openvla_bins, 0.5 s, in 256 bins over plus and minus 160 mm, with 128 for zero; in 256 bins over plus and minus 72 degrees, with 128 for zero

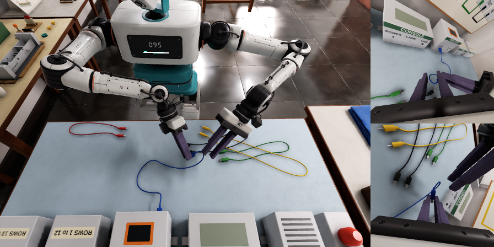R 7 122 713, 37 87 33, 44 15 -89, 13. L 88 107 686, -58 76 28, -77 -41 -49, 30. Base. Camera 1544, -1 -57 -82

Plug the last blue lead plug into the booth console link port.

152 141 114 121 105 81 0 128 128 128 128 128 128 59 128 128 128
